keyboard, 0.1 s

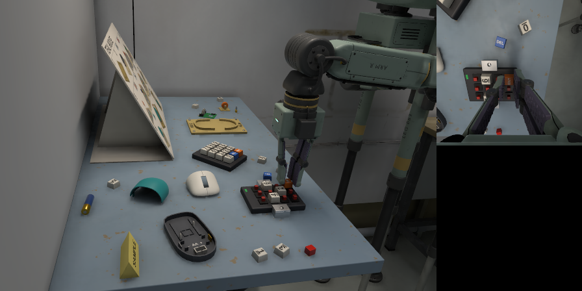R 169 349 653, 0 100 0, 98 0 21, 16. Base. Camera 396, 3 41 91, 100 -7 0

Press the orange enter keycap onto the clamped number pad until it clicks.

> f3 s1 x8
